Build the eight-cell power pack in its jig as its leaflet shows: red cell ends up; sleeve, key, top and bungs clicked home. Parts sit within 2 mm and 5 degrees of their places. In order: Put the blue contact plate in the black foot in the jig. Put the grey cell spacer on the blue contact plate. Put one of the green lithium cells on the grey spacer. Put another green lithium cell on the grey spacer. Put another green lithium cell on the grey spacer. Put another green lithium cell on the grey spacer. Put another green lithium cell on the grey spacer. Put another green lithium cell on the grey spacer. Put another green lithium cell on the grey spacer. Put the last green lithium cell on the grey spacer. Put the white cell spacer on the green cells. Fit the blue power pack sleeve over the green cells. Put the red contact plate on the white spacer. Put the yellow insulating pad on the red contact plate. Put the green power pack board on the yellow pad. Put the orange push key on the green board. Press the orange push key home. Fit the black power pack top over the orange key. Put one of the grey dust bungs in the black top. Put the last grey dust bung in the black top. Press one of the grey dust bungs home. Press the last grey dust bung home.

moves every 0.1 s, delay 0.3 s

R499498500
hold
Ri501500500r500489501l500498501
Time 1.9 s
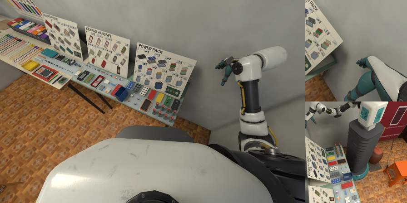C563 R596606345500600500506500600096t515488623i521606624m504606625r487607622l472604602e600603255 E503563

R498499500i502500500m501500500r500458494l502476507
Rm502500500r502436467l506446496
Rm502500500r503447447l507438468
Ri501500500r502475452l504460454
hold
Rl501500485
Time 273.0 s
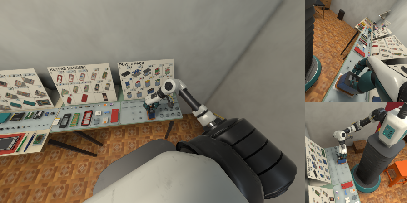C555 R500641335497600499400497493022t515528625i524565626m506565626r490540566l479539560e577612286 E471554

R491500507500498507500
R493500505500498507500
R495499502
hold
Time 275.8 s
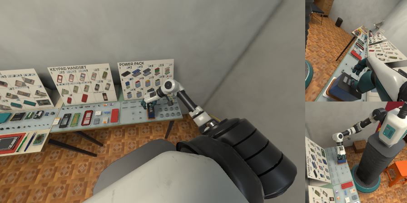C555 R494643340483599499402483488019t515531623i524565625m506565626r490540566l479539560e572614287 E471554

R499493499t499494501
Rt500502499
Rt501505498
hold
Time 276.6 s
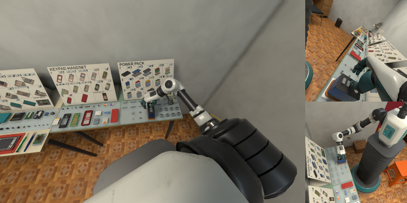C555 R494641339483598498402483489023t515527625i524565625m506565626r490540566l479539560e573614287 E471554

R519502494501500489500
R511502496501500493500
R504502498
R501508498
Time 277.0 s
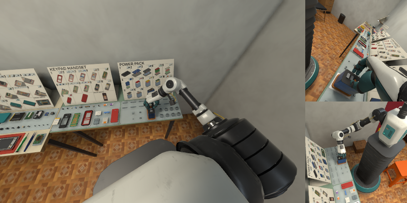C555 R501642338494600499401494489022t515528624i524565625m506565626r490540566l479539560e577611288 E471554

R500514498
R500512499i500501500
Rm500502500
R502506500
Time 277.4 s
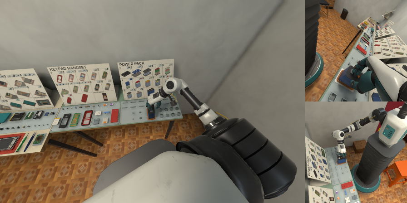C555 R504644337500600500401500489022t515528624i524565625m506565626r490540566l479539560e579610287 E471554

R502502500i501505502m500504502
R502496500m500504502
R501491499i501504502m500504502
R499491499i500503501
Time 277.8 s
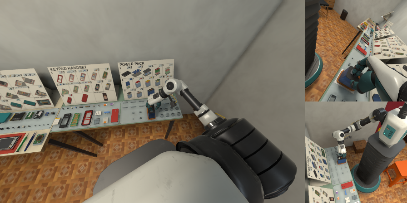C555 R504644337498600500401498488020t515528624i523562624m506563624r490540566l479539560e579611287 E471554

Ri500499500m500499500
Rm500498499
hold
hold
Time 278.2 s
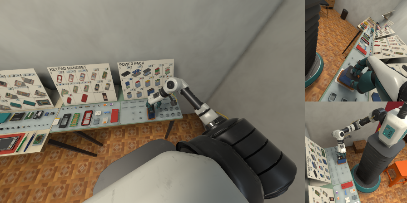C555 R504642337500600500401500489024t515528624i524567626m506567626r490540566l479539560e579610288 E471554

R501488498t500488500i500511499m500511500
R502477495t500486500i500513499m500514500
R506465487
R511460479
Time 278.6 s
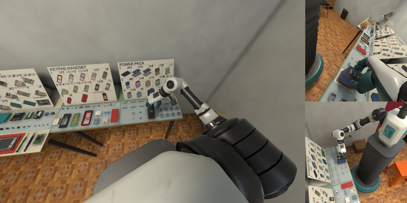C555 R504642337500600500401500489023t515528624i524566626m506566625r490540566l479539560e579610288 E471554

R515459474
R515462473
R511470477
R507478483
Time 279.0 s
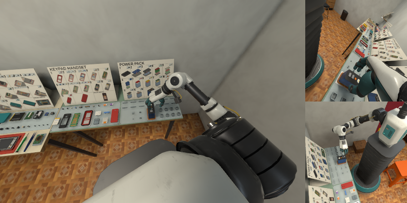C555 R507629332500600501401500489049t515514624i524579625m506579625r490540566l479539560e586603290 E471554

R503488491
hold
hold
hold
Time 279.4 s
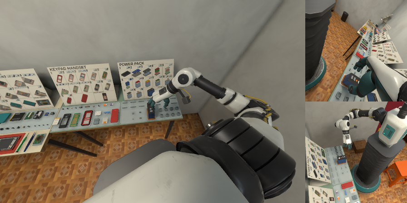C555 R511618324500600500401500489050t515514624i524579625m506580625r490540566l479539560e601584293 E471554

R499499499
hold
hold
hold
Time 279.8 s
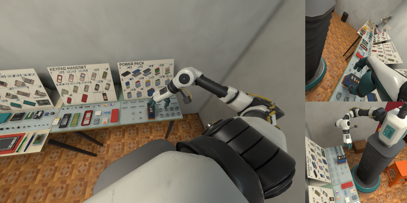C555 R512618324500600500401500489050t515514624i524579625m506580625r490540566l479539560e602581293 E471554

hold
hold
hold
hold
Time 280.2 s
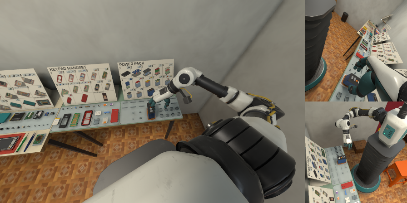C555 R512618324500600500401500488050t515514624i524579625m506580625r490540566l479539560e602581293 E471554

done
